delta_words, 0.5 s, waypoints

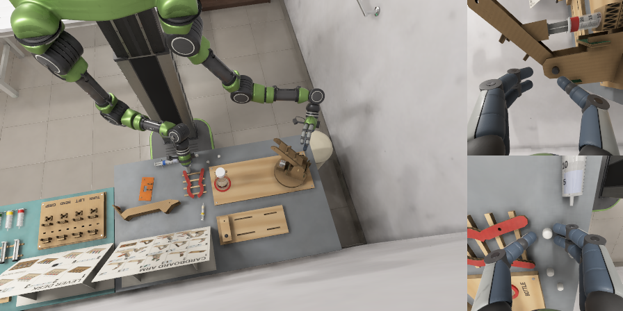R -245 1278 453, -1 100 0, -17 0 99, 26, tips 0 -22 145, 12 21 146, -12 21 147. L 312 1117 493, -32 -3 -95, 23 97 -11, 38, tips 0 28 146, 12 -27 147, -12 -27 147. Base. Camera 2096, -1 93 37, 100 1 0

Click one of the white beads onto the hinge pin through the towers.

R down 5 tipaway 0 close 9t500505498i500496499m500496499 L right 0 close 1t500499500i500500500m500500500 B500500500
